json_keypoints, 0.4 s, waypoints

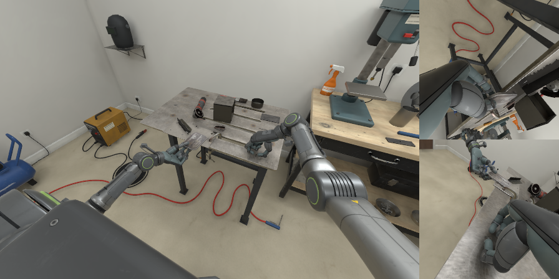R 731 75 897, -11 4 -99, -5 100 4, 6, tips 20 39 128, 21 74 129, 7 52 89, -12 48 79, -25 47 71. L 633 425 905, 91 -37 20, -19 8 98, 0, tips 17 -46 147, 26 -64 149, 3 -64 148, -11 -48 71, -25 -48 64. Head 26 42. Camera 131 40 1511, 66 33 -67, 44 -90 0
{"right": {"points": [744.4, 70.4, 1016.1, 732.2, 61.7, 896.4, 730.8, 87.9, 897.5], "thumb": [20.4, 38.6, 128.2], "index": [21.3, 73.6, 129.2], "middle": [7.4, 51.5, 88.6], "ring": [-11.9, 48.0, 78.6], "little": [-25.4, 46.6, 71.0]}, "left": {"points": [523.7, 469.2, 881.0, 630.8, 425.9, 915.1, 634.5, 424.4, 895.4], "thumb": [17.4, -45.8, 147.5], "index": [26.1, -63.7, 149.1], "middle": [3.4, -63.7, 147.7], "ring": [-11.4, -48.4, 70.6], "little": [-25.3, -47.7, 63.7]}, "head": [0.459, 0.734]}

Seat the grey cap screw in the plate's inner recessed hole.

{"right": {"points": [744.3, 68.8, 1012.7, 731.9, 59.8, 892.9, 730.4, 87.2, 894.2], "thumb": [20.0, 37.1, 129.3], "index": [21.1, 73.8, 129.2], "middle": [7.3, 52.0, 88.5], "ring": [-11.9, 47.9, 78.8], "little": [-25.0, 46.5, 71.3]}, "left": {"points": [523.9, 468.9, 881.1, 630.8, 425.6, 915.6, 634.6, 424.0, 896.1], "thumb": [22.9, -85.1, 127.4], "index": [23.4, -44.0, 140.1], "middle": [5.4, -46.9, 138.1], "ring": [-12.4, -49.6, 66.9], "little": [-25.0, -48.9, 61.5]}}
